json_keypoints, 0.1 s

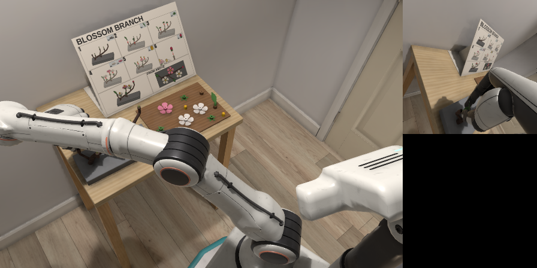R 706 105 124, -11 -9 -99, 29 -96 5, 0, tips 21 51 176, 23 77 178, 9 64 89, -14 61 80, -31 59 73. Base. Camera 44 412 997, 34 -52 -79, -80 -59 4
{"arm": {"points": [719.1, 116.2, 242.6, 703.4, 115.1, 123.2, 709.1, 95.9, 124.3], "thumb": [21.1, 50.6, 176.4], "index": [23.1, 77.0, 178.2], "middle": [9.1, 64.3, 89.3], "ring": [-14.2, 61.2, 79.8], "little": [-31.1, 59.4, 72.5]}, "base": [0.0, 0.0, 0.000]}

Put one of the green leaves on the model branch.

{"arm": {"points": [719.6, 116.3, 238.5, 703.8, 115.2, 119.2, 709.4, 96.0, 120.3], "thumb": [22.1, 59.4, 174.3], "index": [24.0, 69.0, 175.5], "middle": [9.1, 63.9, 89.6], "ring": [-14.4, 61.6, 79.4], "little": [-30.2, 58.5, 73.1]}, "base": [-0.1, -0.1, 0.000]}
